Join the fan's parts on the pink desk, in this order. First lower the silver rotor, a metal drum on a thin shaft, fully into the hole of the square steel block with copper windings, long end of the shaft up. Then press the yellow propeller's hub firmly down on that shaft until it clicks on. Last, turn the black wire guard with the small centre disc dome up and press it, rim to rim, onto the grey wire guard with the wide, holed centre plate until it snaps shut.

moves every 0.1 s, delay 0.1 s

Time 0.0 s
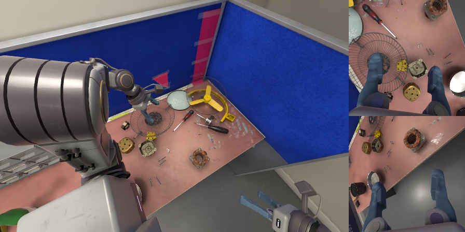C560 R557612242458576549590542511072e548549162 L479609316542591496480505402072e468529268 E562559

hold
B500499502
B500498508
B501496515
B502494524
B502491532
B502489539
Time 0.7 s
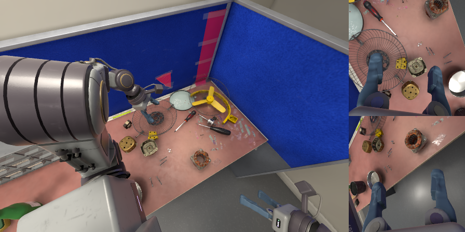C560 R557612243458576549590542512072e549549162 L479609316542591497481505402072e468529268 E562559

B503487545
B504486552
B504484559
B504483565
B505481570
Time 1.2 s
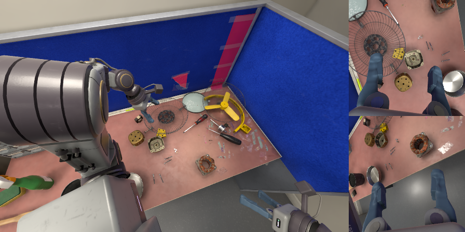C558 R556607248458576549590542512072e548545168 L478605321542591496481505402072e467525274 E562559

B506480574
B506479577
B506478580
B506477583
B506477585
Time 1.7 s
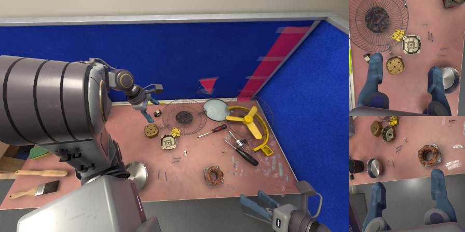C559 R560609248457576548590542514072e554547167 L480607319542590498484505401072e470527271 E562559

B507477586
B507477586
B507477585
B506477584
B506478582
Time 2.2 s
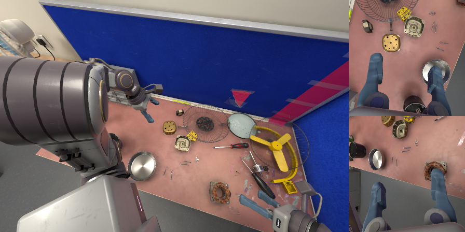C559 R556609246457576548590542514072e550546165 L476606317543590498484505401072e466526269 E562559

B506479579
B505480575
B505481571
B505482566
B504483561
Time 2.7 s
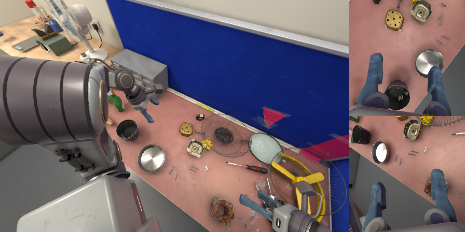C559 R554609249457576548590542514072e548547168 L474607320543590498484505401072e464527272 E562559

B504485555
B503487548
B503489541
B502491534
B502493527
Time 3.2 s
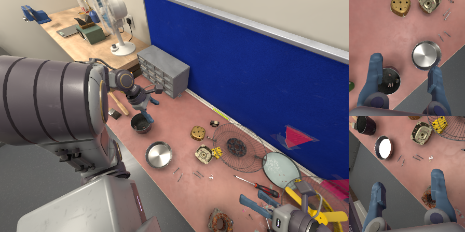C559 R558611245457576548590542513072e551548165 L479608317542590497483505402072e468528269 E562559

B501495519
B500497511
hold
hold
hold
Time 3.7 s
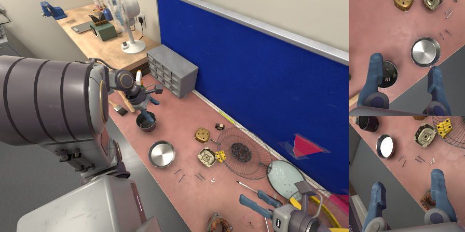C560 R560607244458576549590542513072e552544164 L481604316542591497482505402072e470525269 E562559

hold
hold
E496500
E479502
E452504
E419507
